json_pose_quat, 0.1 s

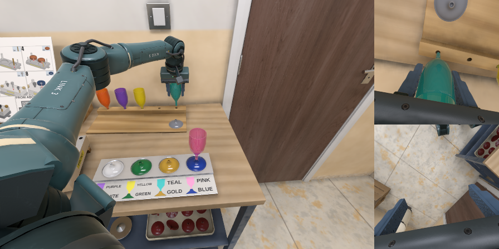R 378 -247 333, 0 0 -100, 0 100 0, 110. L 619 467 114, 20 16 -97, -59 80 1, 49. Base. Head 35 38. Camera 101 49 451, 65 45 -61, 57 -82 0
{"right": {"position": [0.378, -0.247, 0.333], "rotation": [0.000, 0.000, -1.000, 0.000], "gripper": 0.110}, "left": {"position": [0.619, 0.467, 0.114], "rotation": [0.123, -0.309, 0.942, 0.047], "gripper": 0.049}, "base": [0.000, 0.000, 0.000], "head": [0.603, 0.662]}

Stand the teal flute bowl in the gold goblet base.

{"left": {"position": [0.586, 0.445, 0.120], "rotation": [0.122, -0.309, 0.942, 0.047], "gripper": 0.047}}
